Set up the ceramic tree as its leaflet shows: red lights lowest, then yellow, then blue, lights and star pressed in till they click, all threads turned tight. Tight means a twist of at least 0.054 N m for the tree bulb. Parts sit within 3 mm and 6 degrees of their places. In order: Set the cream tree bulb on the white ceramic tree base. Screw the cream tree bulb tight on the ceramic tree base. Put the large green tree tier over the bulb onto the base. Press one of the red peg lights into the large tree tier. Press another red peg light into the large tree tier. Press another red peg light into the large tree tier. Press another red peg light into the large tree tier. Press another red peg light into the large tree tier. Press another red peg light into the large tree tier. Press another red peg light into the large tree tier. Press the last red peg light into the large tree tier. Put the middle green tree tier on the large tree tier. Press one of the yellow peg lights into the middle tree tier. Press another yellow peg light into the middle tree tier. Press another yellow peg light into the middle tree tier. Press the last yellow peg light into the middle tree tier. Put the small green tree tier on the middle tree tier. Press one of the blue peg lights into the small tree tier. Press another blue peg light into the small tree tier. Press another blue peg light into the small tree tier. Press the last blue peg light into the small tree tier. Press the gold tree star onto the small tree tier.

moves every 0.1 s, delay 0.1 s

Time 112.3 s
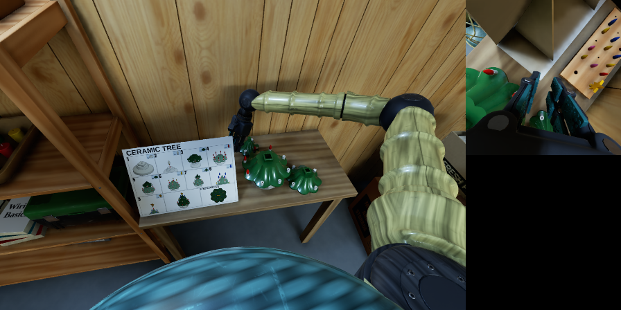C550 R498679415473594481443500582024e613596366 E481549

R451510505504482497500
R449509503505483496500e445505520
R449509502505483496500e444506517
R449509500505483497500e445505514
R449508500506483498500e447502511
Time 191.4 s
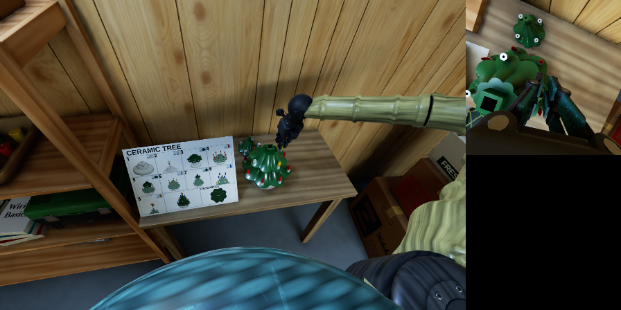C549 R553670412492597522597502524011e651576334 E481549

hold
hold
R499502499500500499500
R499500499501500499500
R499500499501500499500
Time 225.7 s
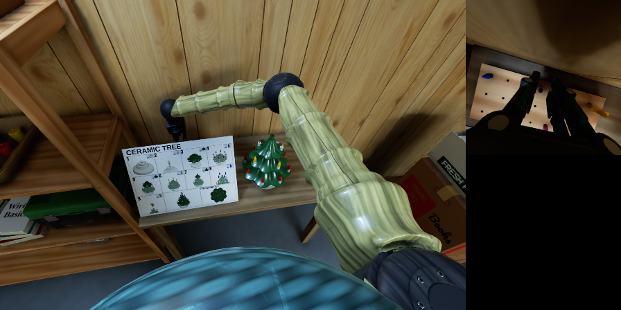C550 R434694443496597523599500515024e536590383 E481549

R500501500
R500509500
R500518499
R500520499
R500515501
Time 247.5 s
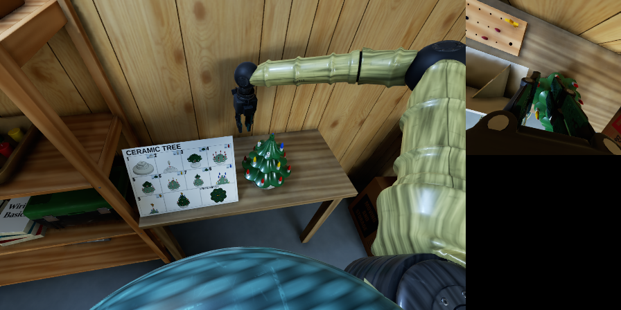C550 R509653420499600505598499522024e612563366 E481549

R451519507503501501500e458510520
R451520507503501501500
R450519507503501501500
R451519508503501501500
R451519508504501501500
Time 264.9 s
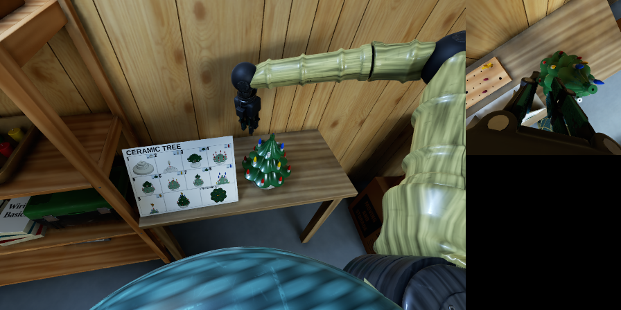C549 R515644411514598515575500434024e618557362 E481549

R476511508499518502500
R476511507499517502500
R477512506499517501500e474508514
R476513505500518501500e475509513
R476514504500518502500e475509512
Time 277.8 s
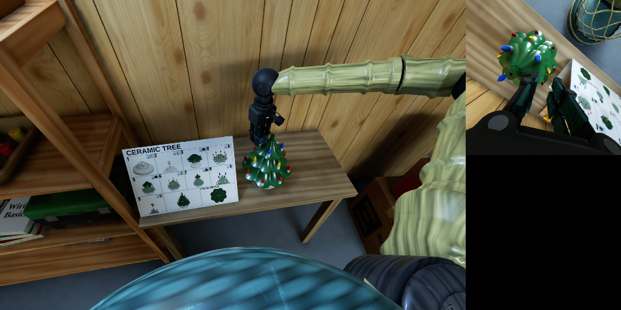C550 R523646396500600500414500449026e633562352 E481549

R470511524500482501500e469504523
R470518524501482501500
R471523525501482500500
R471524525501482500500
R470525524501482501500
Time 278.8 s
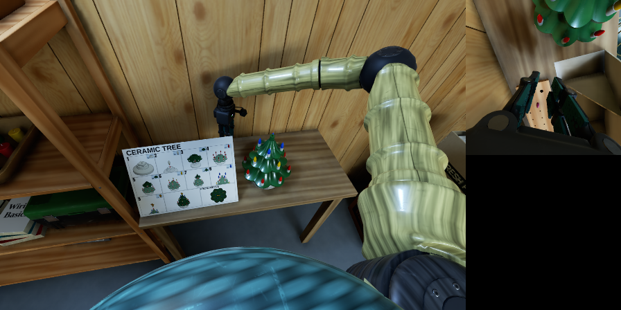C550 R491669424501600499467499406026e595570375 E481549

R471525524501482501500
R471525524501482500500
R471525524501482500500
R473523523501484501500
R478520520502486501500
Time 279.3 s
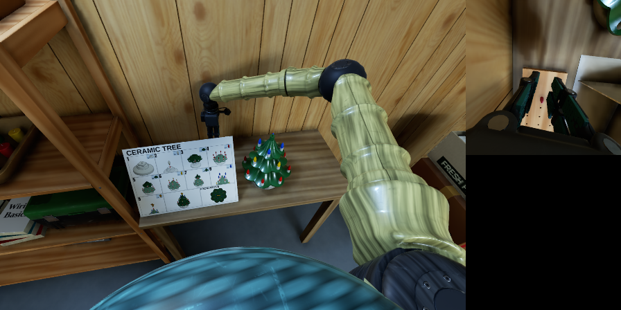C550 R476683438501600499501499400026e574580382 E481549

R484515514502489500500
R489509509501493500500
R495504504
R499501501
hold
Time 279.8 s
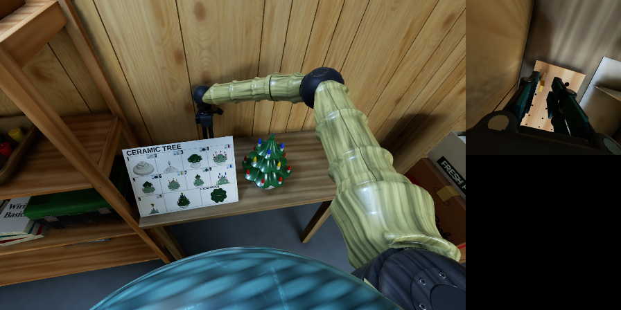C550 R469689444500600499515499401026e562587383 E481549

hold
R498508499
R495516499
R496520499
R498519500
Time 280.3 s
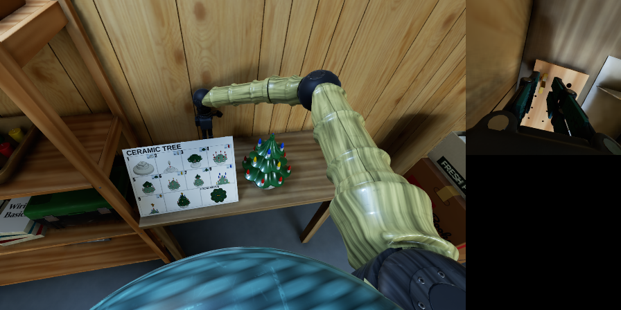C550 R468694443500600500515500401026e561588383 E481549

R500517499
R500513499
R500507500
hold
hold
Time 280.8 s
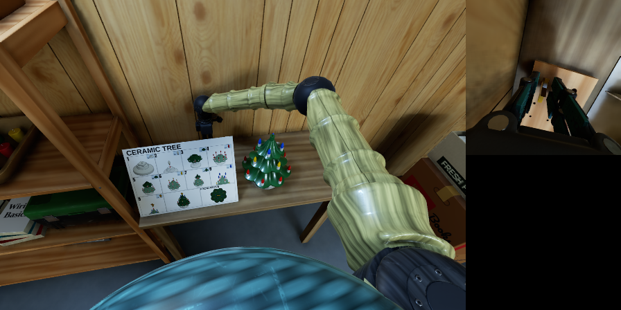C550 R468701443500600500515500401026e558593383 E481549

R500499500501499500474
hold
R500500500500500500500
hold
hold
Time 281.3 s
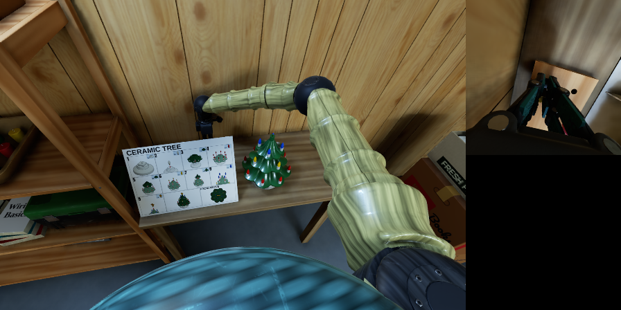C550 R468701444500600500516500401007e559593383 E481549

hold
R500489499
R501477499
R507467496
R514464491
R524464486
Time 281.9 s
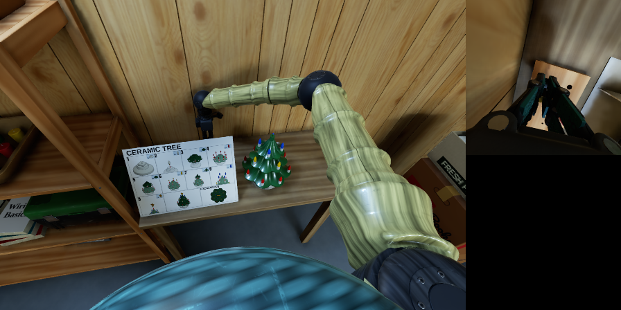C550 R469692443500600501516501401007e562587383 E481549

R531466482499501500500e542479494
R534467481e545482491
R534467480
R534467480
R533467480
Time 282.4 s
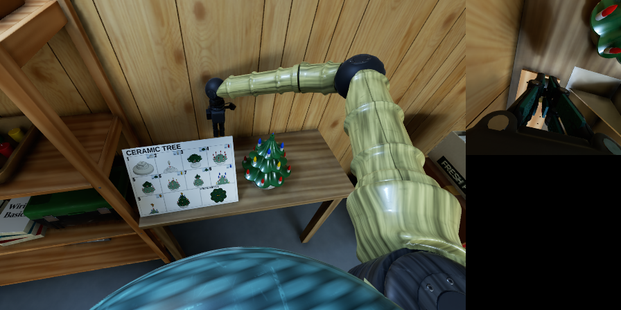C550 R485674433500600501515501401007e585575379 E481549

R534467481499501499500
R534467481
R533467480
R533467480499501500500
R534467480
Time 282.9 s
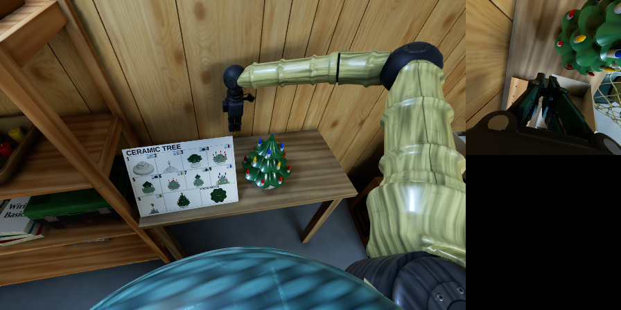C550 R503656423500600501514501401007e606565370 E481549

R534468480e537493477
R535469480
R536470480
R538474478499501499500
R538479477
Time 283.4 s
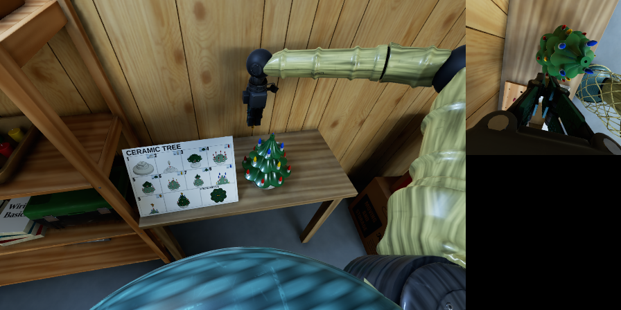C550 R522638412499600501513502401007e628560356 E481549

R536484479
R533489482
R525493485
R516495490499501500500
R507498495
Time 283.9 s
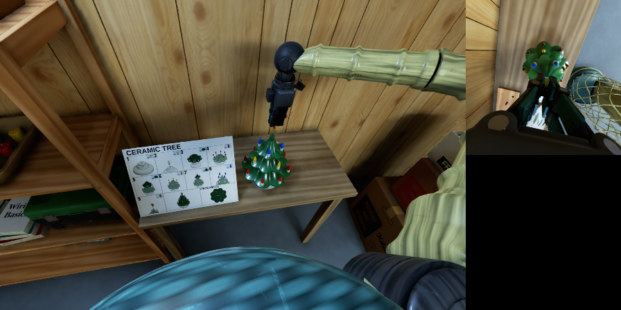C550 R541630401500600501512501401007e644561341 E481549

R502499498
hold
hold
R495501499
R491503499
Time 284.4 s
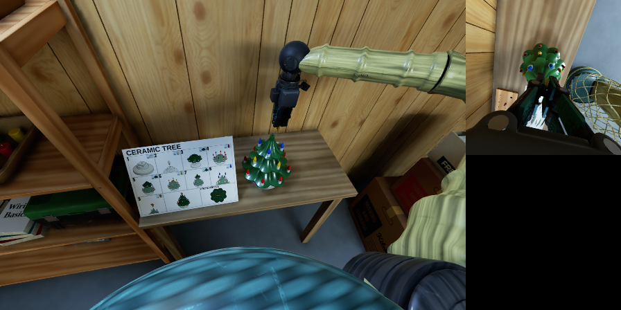C550 R543630400500600500511500401007e646562339 E481549

R490505499
R492506499
R495507499
R498508499
R499507500
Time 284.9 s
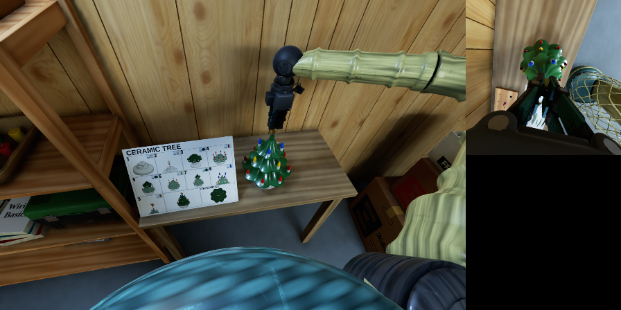C550 R539633400500600500511500401007e643561342 E481549

R500506500
R500506500e501505500
R499505499e501505500
R500504499
hold
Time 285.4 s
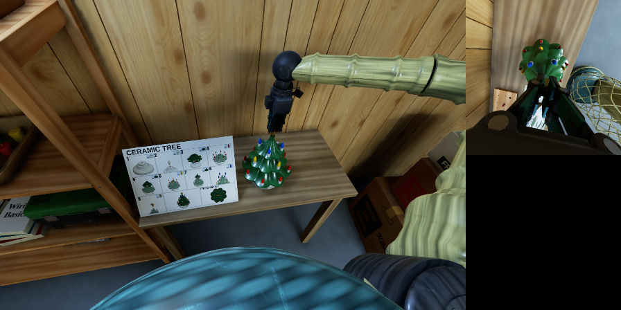C550 R539636400500600500511500401007e643563342 E481549

hold
R499499500500500499500
hold
R499500500
R500502499
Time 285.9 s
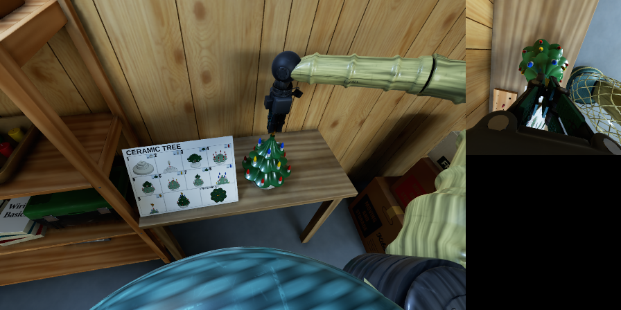C550 R539636400500600500511500401007e643563342 E481549

R500504499
R499506500
R499507500
R499506499
R500508499
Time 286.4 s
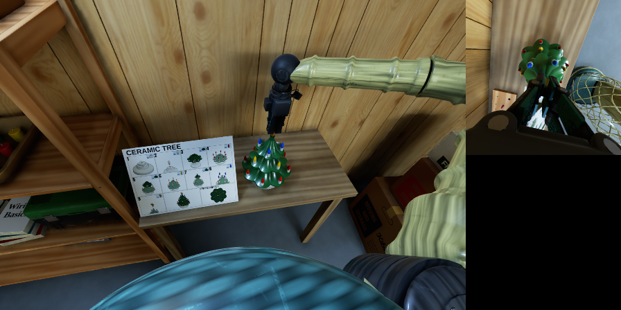C549 R539638400500600500511500401007e643563343 E481549

R500510500
R500510500
R500510500
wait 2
R500507500
R500503500
R500501500
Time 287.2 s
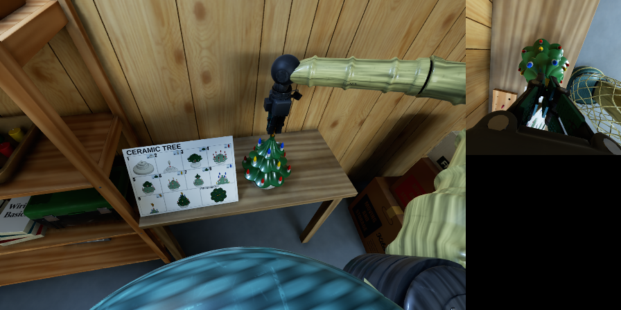C549 R539639400500600500511500401007e643563343 E481549

R500500499500500500533
hold
R499499500
hold
hold
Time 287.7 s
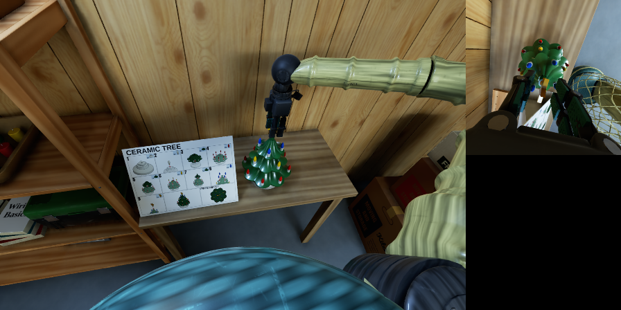C550 R539639400500600500511500401040e643563343 E481549

hold
R500489499
R500478498500500500540
R500469494500500500540
R500466487500500500540
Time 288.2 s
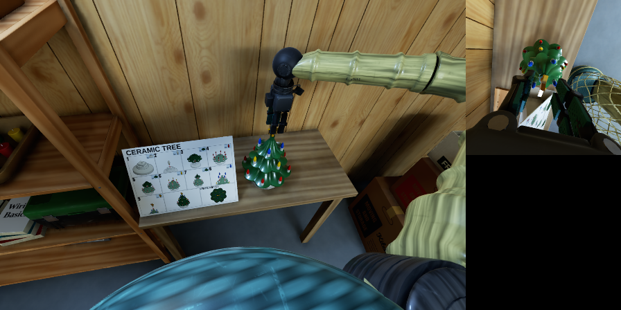C550 R539632399500600500511500401050e643562342 E481549

R501470473500500500528
R502477461e513502485
R503482459
R503486464
R502490474
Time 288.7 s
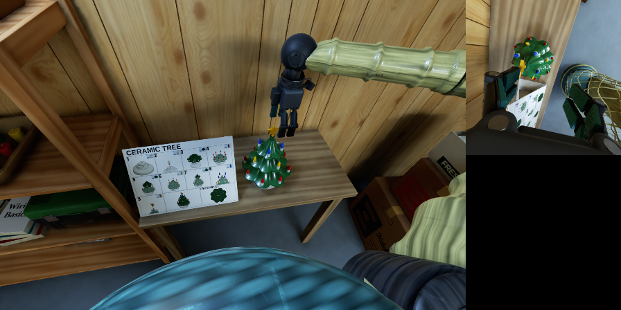C549 R540618383500600501511501401089e649561335 E481549

R500494482
R500497491
R500499497
hold
R499500500
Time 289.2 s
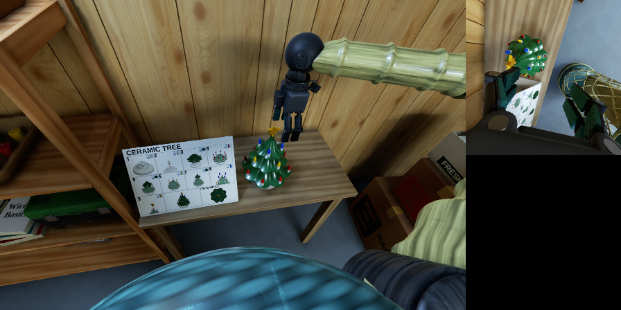C550 R541616376500600500511500401089e652561331 E481549

hold
hold
R499500500
hold
hold
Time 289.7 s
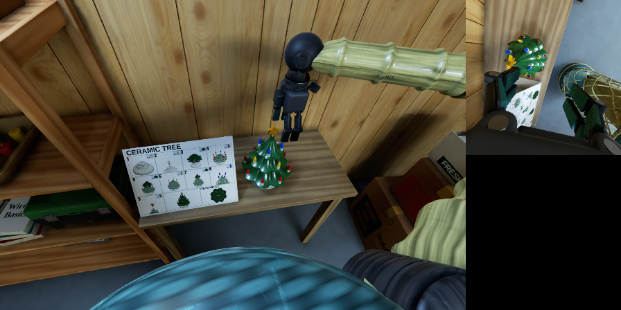C550 R540616376500600500511500401089e652561331 E481549

done
